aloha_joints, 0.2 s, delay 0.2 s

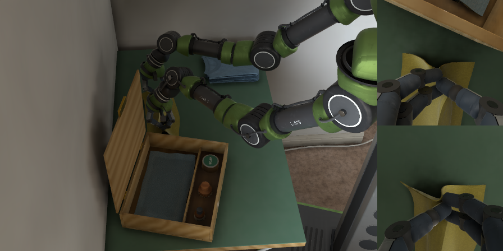R joints 2 35 54 26 -58 137, 730 -203 49, 0 0 -100, -83 -55 0, 0, tips 0 5 142, 12 11 145, -12 11 145. L joints -30 35 55 -34 -66 -120, 654 -52 49, 0 -1 -100, 93 38 0, 0, tips 0 4 141, 12 -6 143, -12 0 147. Torso joints 620. Base. Camera 228 1028 1349, 19 -64 -75, -96 -27 -1
[-0.532, 0.604, 0.959, -0.589, -1.159, -2.089, 0.00, 0.000, 0.004, 0.141, 0.012, -0.006, 0.143, -0.012, 0.000, 0.147, 0.036, 0.615, 0.942, 0.458, -1.009, 2.385, 0.00, 0.000, 0.005, 0.142, 0.012, 0.011, 0.145, -0.012, 0.011, 0.145, 0.620, 0.000, 0.000, 0.000]

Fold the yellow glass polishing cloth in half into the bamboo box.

[-0.532, 0.601, 0.994, -0.581, -1.187, -2.109, 0.00, 0.000, -0.004, 0.138, 0.012, -0.004, 0.142, -0.012, 0.013, 0.140, 0.030, 0.624, 0.957, 0.448, -1.028, 2.403, 0.00, 0.000, 0.013, 0.137, 0.012, 0.004, 0.142, -0.012, 0.004, 0.142, 0.620, 0.000, 0.000, 0.000]
